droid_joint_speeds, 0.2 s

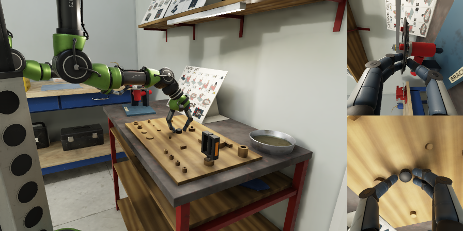R joints 36 -12 98 -22 -51 -144, 355 -458 884, 1 0 -100, -45 89 0, 31, tips 0 -24 146, 12 23 146, -12 23 146. L joints -20 3 81 18 -41 -25, 623 -44 1005, 80 -59 -9, -7 5 -100, 4, tips 0 10 145, 12 -11 146, -12 -11 146. Torso joints 802. Base. Camera -504 -705 1223, 91 29 -30, 31 -95 1

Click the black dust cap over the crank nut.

[0.00, 0.02, -0.01, 0.00, -0.04, 0.00, 0.75, 0.000, 0.000, 0.000, 0.000, 0.000, 0.000, 0.000, 0.000, 0.000, 0.00, 0.00, 0.00, 0.00, 0.00, 0.00, 1.00, 0.000, 0.000, 0.000, 0.000, 0.000, 0.000, 0.000, 0.000, 0.000, 0.000, 0.000, 0.000, 0.00]
